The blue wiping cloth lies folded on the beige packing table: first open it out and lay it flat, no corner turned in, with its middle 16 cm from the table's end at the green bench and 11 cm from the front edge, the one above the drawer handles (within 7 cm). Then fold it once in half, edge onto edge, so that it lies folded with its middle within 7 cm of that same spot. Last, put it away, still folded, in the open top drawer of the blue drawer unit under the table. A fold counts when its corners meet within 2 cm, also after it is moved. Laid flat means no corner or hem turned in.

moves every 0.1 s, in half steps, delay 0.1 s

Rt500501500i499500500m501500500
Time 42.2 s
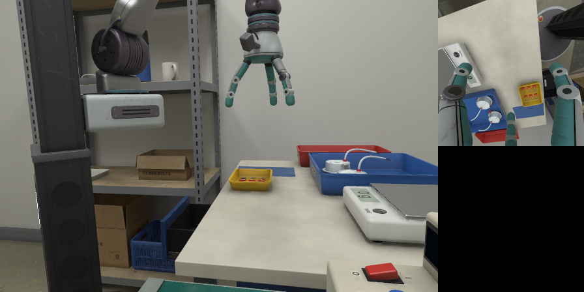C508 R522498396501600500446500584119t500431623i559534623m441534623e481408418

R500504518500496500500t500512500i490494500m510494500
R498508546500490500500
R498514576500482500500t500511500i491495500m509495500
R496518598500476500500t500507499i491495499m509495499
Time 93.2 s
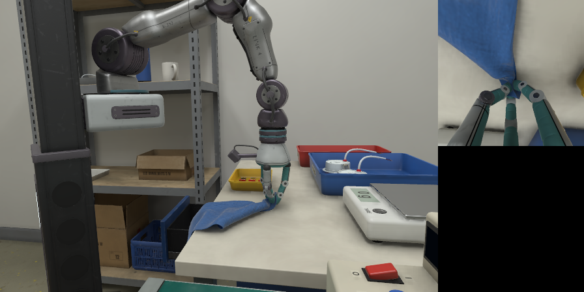C508 R530552411500600500554500584000t500497624i508505626m495503627e508443418

hold
hold
hold
hold
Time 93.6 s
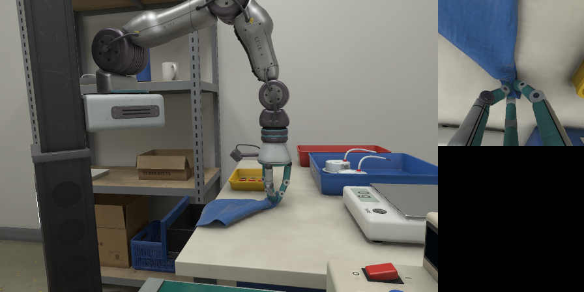C508 R531552412500600500554500584000t500497624i508505626m495503627e508443419

hold
hold
hold
hold
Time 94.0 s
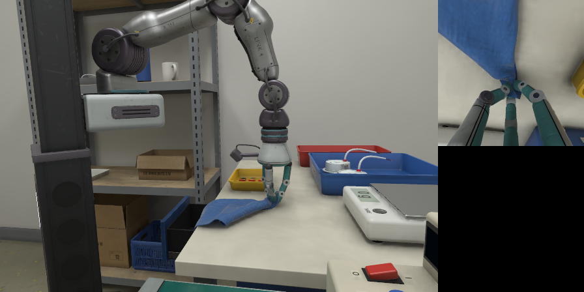C508 R531552412500600500554500584000t500497624i508505626m495503627e508443419

hold
hold
hold
hold
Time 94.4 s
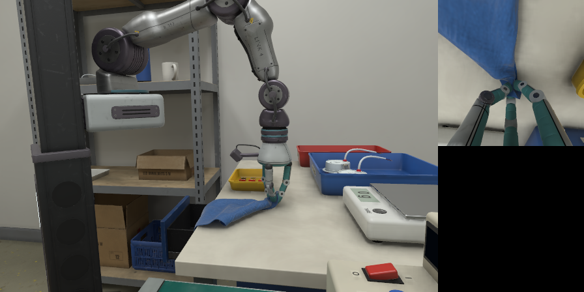C508 R531552412500600500554500584000t500497624i508505626m495503627e508443419

hold
hold
R520498494
R538498486
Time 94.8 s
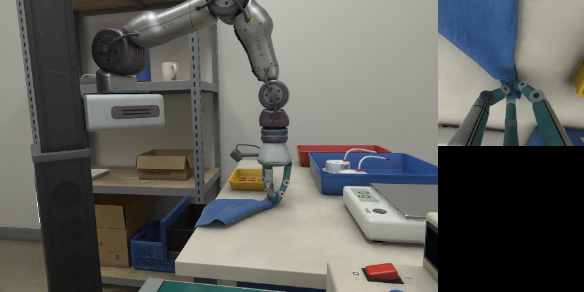C508 R532552412500600500554500584000t500497624i508505626m495503627e508444419

R550500480
R552500478
R554500478
R552500480
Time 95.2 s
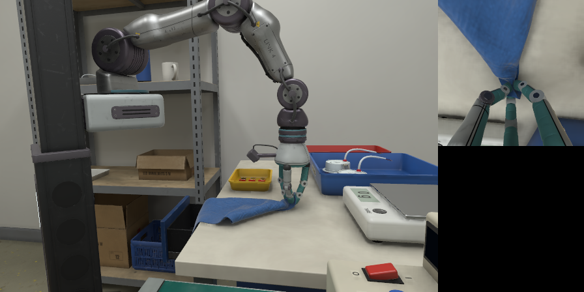C508 R542552408500600500554500584000t500497624i508505626m495503627e509448418

R548500482
R540500484
R524500490
hold
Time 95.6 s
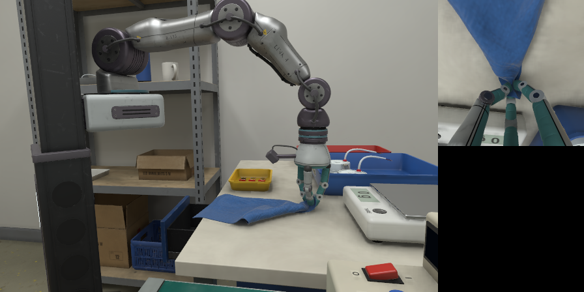C508 R551552404500600500554500584000t500497624i508505626m495503627e511457417

hold
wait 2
Rt500514491i478487484m523487483
Rt500502496i490494491m509495491
Rt500488499i504503497m493504496
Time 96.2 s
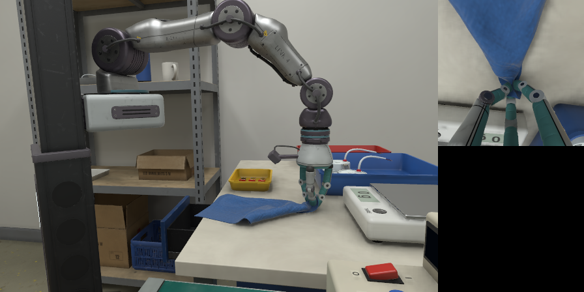C508 R551552404500600500554500584000t500497624i508505626m495503627e511457417

Rt500483500i510506498m488507497
Rt500482501i511506499m487508497
Rt500490500m490506499
R500498500t500497500i504502500m495503500
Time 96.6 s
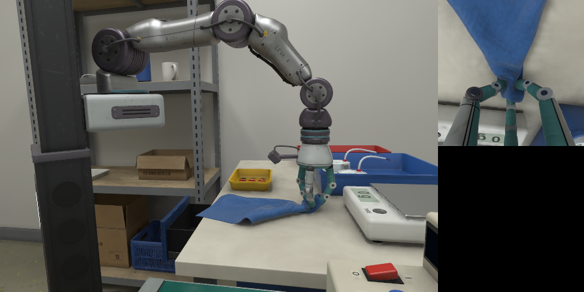C508 R551552404500600500554500584020t500482623i514508623m487508623e511457417

Ri501500500m499501500
Ri499499500
Rt500504499i494496498m506497498
Rt500508497i490494496m510494496
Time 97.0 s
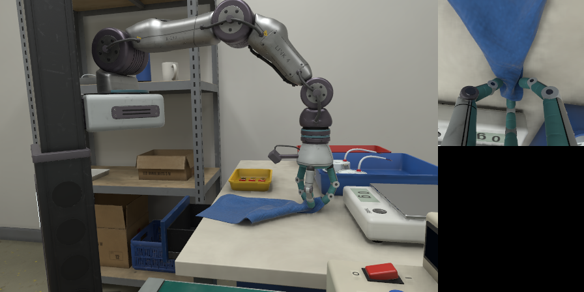C508 R551552404500600500554500584027t500480623i517510623m483510623e511457417

Rt500506498i492495497m508495497
Rt500503499i496498499m504498499
Rt500500501i500500501m499500501
R498490500t500498501i502501501m497502501
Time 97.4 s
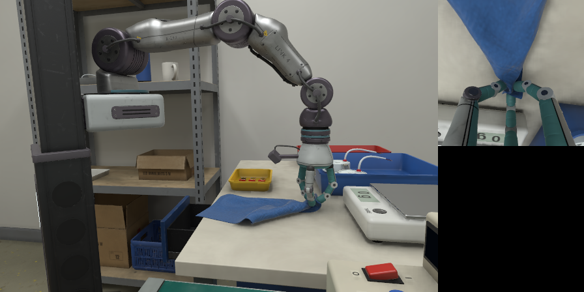C508 R551552404500600500554500584012t500485621i510506620m490506620e511457417

R494462500500502500500t500491502i509505503m491505503
R484440498500512498500t500481502i519511503m482511503
R458438496498530496500t500477501i523513502m478513502
R434452494498546494500
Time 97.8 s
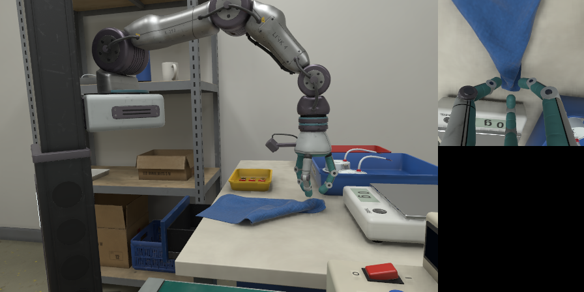C508 R548543404502600499561499579045t500469624i525514624m475514624e508446417

R420474492500556494500i511506499
R418494492500558494500
R418506492500558494500
R418508492500558492500t500499500
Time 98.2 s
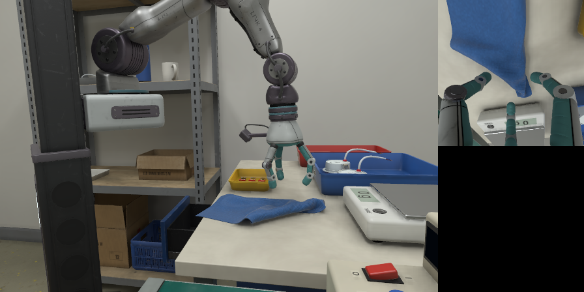C508 R534540403506600498585496553067t500460623i535520623m465520623e503435415

R418508492500558492500
R418508494502558494500
R418506492502558494500
R418506492502558492500
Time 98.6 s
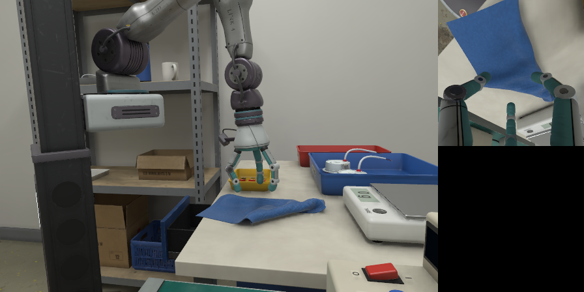C508 R517542401510599495598491515068t500459623i535520623m465520623e499430411

R418508492502558492500
R418508492502556492500
R420508490502556492500
R424506490500554490500
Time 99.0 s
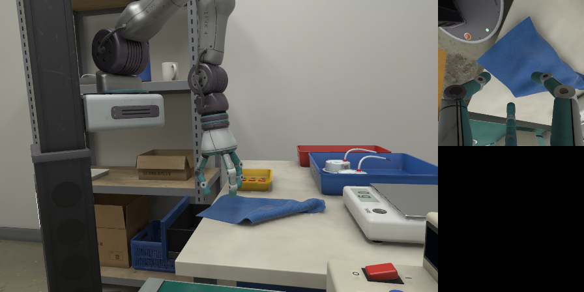C508 R499543400514599490594484470068t500459623i535520623m465520623e494430403

R438506492500544492500
R454504496500532496500
R476502498500516498500
hold
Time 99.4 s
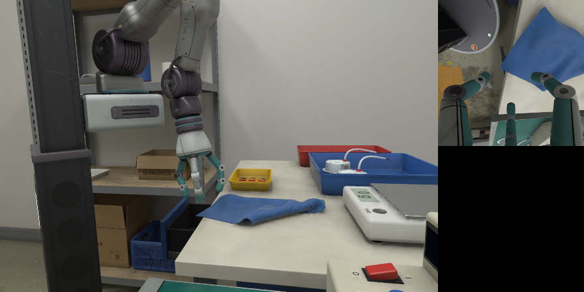C508 R489544399516598487583480449068t500459623i535520623m465520623e492433398

hold
hold
R500522496496504494500t500501500i499499500m501499500
R500542494492510486500t500509499i489494498m511494498
R500556496486510480500t500504500i496498500m503498500
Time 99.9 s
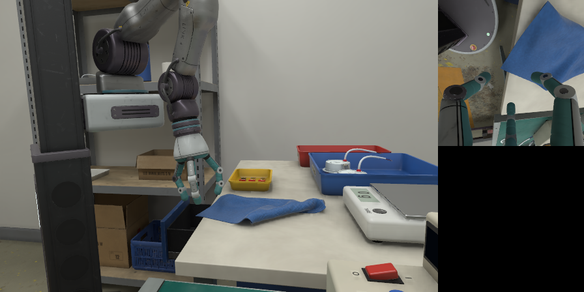C508 R489547398518597485581477447067t500460623i535520623m465520623e492435396

R502554498484506476500t500511498i487492497m513492497
R510538500482502476500t500499500i502501501m498501501
R518520500484500476500
R522504500488500480500
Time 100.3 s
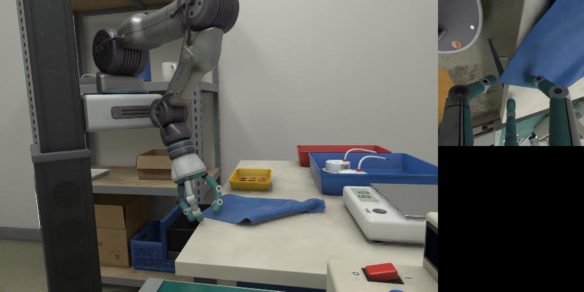C508 R491556397532591473574459447050t500467622i527515622m473515622e496455392

R520494500494500488500
R516484498500500498500
R510476496506500508500
R508476498508500510500
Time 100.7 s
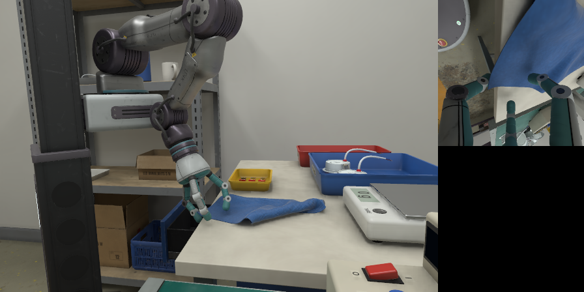C508 R494554397537588471572453449058t500464623i531518623m469518624e498458394

R508478498506500506500
R506488500
hold
hold
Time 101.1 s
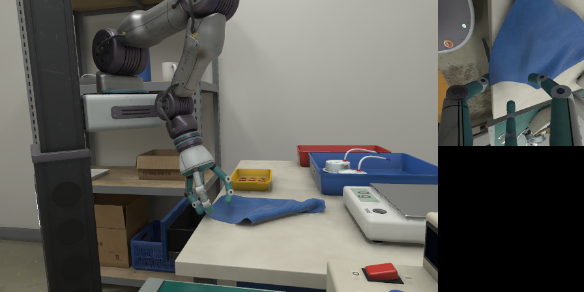C508 R496551396534590474573457447058t500464623i531518623m469518624e497449395

hold
R502500504500492504500t500511500i490494500m511494500
R502502506498484508500
R504502506498480510500t500512500i489494500m511494500
R502504506498480510500t500504499i494497498m506496498
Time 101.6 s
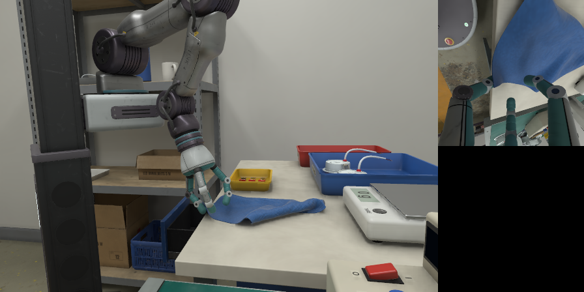C508 R496551397532591475578460453041t500473623i524514623m477513624e497448396

R502504508498480510500t500514495i482490492m518490491
R502502508498478510500t500504499i495497498m506497498
R502502506498478510500t500511496i486492494m514492493
R500502506498480510500t500498501i502501502m498501502
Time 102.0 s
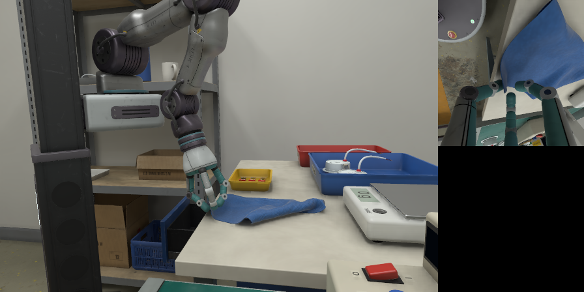C508 R496552398529593479587465466016t500482621i512507619m489506619e498447397

R500502506498480510500t500496503i507504504m492505504
R500502506498480510500
R500502504498480508500t500496502
R498502504498482508500
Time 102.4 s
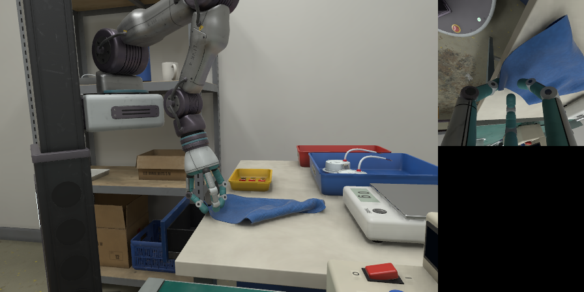C508 R496552399526595482593471479026t500479623i517510623m483510623e498445398

R498502504500488506500
R500500502
hold
hold
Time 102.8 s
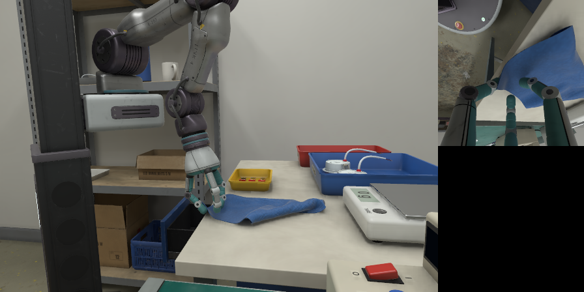C508 R496553400524596483595474486029t500478623i518511623m481511623e498445398

R498500502500498502500t500505500i495497500m504497500
R498500504502494504500
R498500506502494506500m505497500
R498500506502494506500t500505500i495497500m505497500
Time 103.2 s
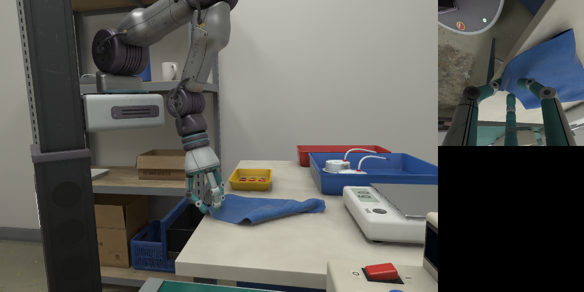C508 R495553400522596485596476488021t500483623i514508623m485509623e498444399

R498502504502494506500t500505500i495497500m505497500
R498502504502494506500i495497500m505497500
R498500504502494506500t500505500i495497500m505497500
R496498506504492508500t500505500i495497499m505497499
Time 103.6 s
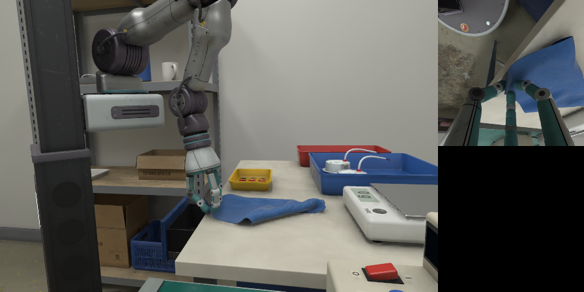C508 R495553401519597487598480492011t500488623i510506624m490506624e498443399

R496500504504492508500t500505500i495497499m505497499
R498500504502494506500t500505500i495497500m505497500
R498500504502494504500t500506500i495497500
R498498504502494506500t500504499i495497499m505497499
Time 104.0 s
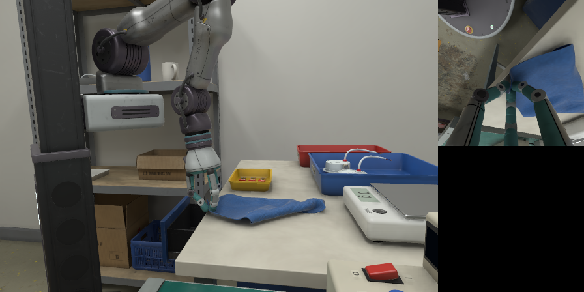C508 R494553402515598490599484496003t500490624i506504624m494504624e498442399

Rt500502498i492495501m507496501
Rt500504498m508495502
Rt500518491i482490486m517490487
Rt500529482i470483466m529483468
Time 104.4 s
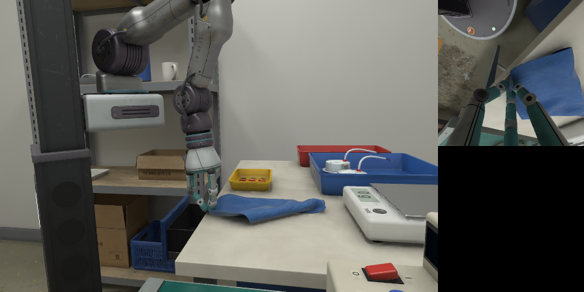C508 R494553402513599491599487498000t500490625i504503628m496502628e498441400

Rt500535472i464479449m535480451
Ri464479453m535480455
Rt500532474i464479456m533481459
hold
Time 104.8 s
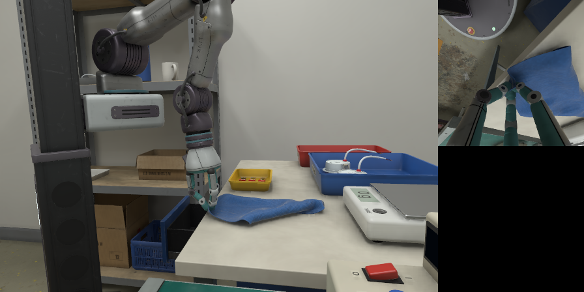C508 R494553402513599491599487498000t500494624i504502625m498501623e498441400

hold
hold
R506474500504500504500
R514446500506500510500
R520424498508500512500
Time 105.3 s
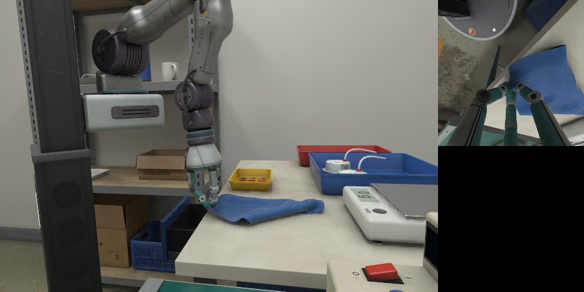C508 R495548402510599493599490498000t500494624i504502625m498501623e496435402

R522418498508500512500
R524414498506500510500
R524414498504500508500
R524414498504500506500
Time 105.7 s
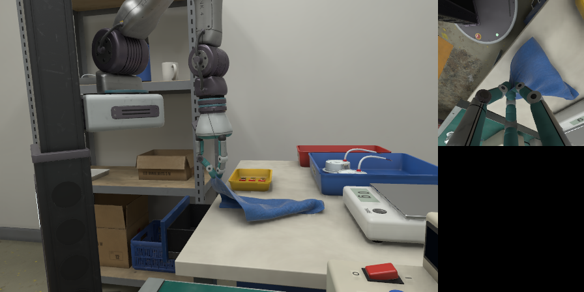C508 R499533402504600497600496497000t500494624i504502625m498501623e490421407

R524414498
R524414498502500502500
R522414498502500502500
R522414496502502502500
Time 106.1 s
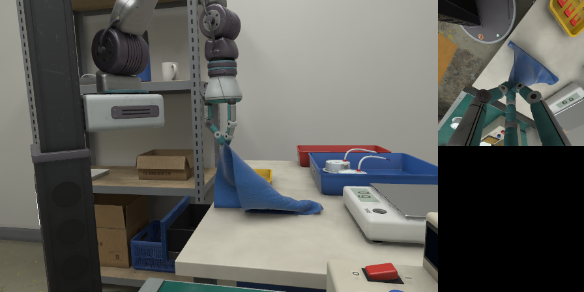C508 R504515401502600499600498497000t500494624i504502625m498501623e481409415

R520414496502504502500
R518414496502510502500
R516414494502516502500
R512412492500520502500
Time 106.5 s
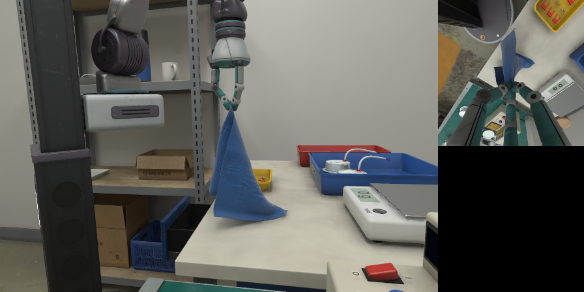C508 R508495400501600500600499491000t500494624i504502625m497501623e470401422

R510412492500524500500
R508412492500528500500
R508416492500530500500
R506426492500526502500
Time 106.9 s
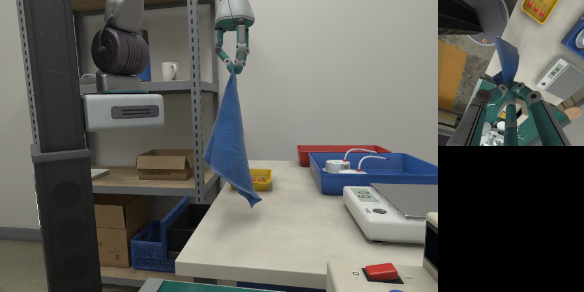C508 R509476399501600500596499473000t500494624i504502625m497501623e464397426

R504442494500520502500
R504468496500512500500
R502490498
hold
